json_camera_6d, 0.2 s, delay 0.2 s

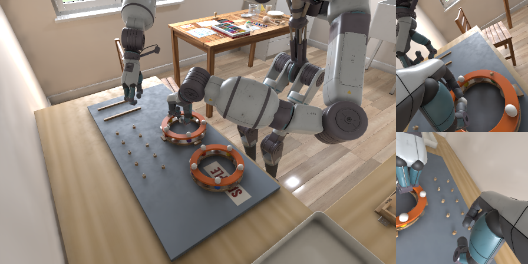R -263 -133 1008, 0 78 62, -17 61 -77, 13, tips 24 35 133, 26 82 135, 9 54 93. L -73 -47 958, -1 76 65, 68 48 -55, 3, tips 24 -40 134, 27 -72 136, 9 -56 79. Base. Camera 1428, -1 -76 -64
{"right": {"position": [-0.263, -0.133, 1.008], "rotation": [0.985, 0.107, -0.137, -0.174, 0.614, -0.770], "gripper": 0.013, "thumb": [0.024, 0.035, 0.133], "index": [0.026, 0.082, 0.135], "middle": [0.009, 0.054, 0.093]}, "left": {"position": [-0.073, -0.047, 0.958], "rotation": [0.732, -0.437, 0.522, 0.681, 0.485, -0.549], "gripper": 0.003, "thumb": [0.024, -0.040, 0.134], "index": [0.027, -0.072, 0.136], "middle": [0.009, -0.056, 0.079]}, "base": [0.000, 0.000, 0.000]}

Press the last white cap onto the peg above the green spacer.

{"right": {"position": [-0.262, -0.133, 1.010], "rotation": [0.985, 0.109, -0.136, -0.175, 0.616, -0.768], "gripper": 0.013, "thumb": [0.024, 0.034, 0.133], "index": [0.026, 0.082, 0.135], "middle": [0.009, 0.054, 0.093]}, "left": {"position": [-0.040, -0.102, 1.028], "rotation": [0.764, -0.416, 0.494, 0.646, 0.507, -0.571], "gripper": 0.000, "thumb": [0.026, -0.055, 0.127], "index": [0.029, -0.058, 0.129], "middle": [0.009, -0.056, 0.079]}, "base": [0.000, 0.000, 0.000]}
